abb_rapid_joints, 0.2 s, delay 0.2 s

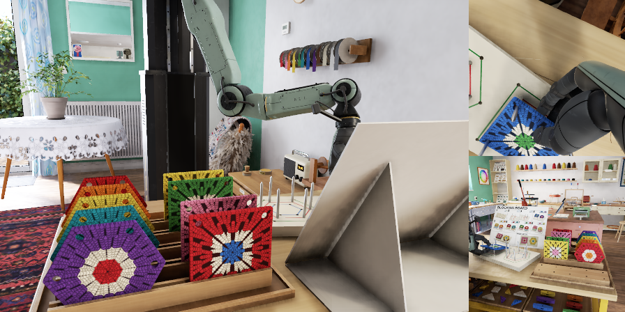R joints -33 17 85 -18 -91 -124, 603 201 64, 77 -36 -53, -49 22 -85, 13, tips 20 40 149, 31 72 150, 8 72 150, -13 48 76. Torso joints 701. Camera 1164 -453 304, -85 48 -20, 49 87 2
MoveAbsJ [-33.4,17.0,84.8,-17.7,-90.6,-124.1], vmax, fine, tool0;
g_MoveTo 13.0;
Set_thumb [19.5,39.9,148.9];
Set_index [30.9,72.0,150.3];
Set_middle [8.0,72.0,150.1];
Set_ring [-13.3,47.9,76.3];
Set_torso [700.8];

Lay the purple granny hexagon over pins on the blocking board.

MoveAbsJ [-36.9,14.3,88.4,-18.4,-92.7,-121.1], vmax, fine, tool0;
g_MoveTo 12.4;
Set_thumb [19.5,40.9,148.9];
Set_index [30.8,71.5,150.3];
Set_middle [8.0,72.1,150.0];
Set_ring [-13.3,48.2,79.1];
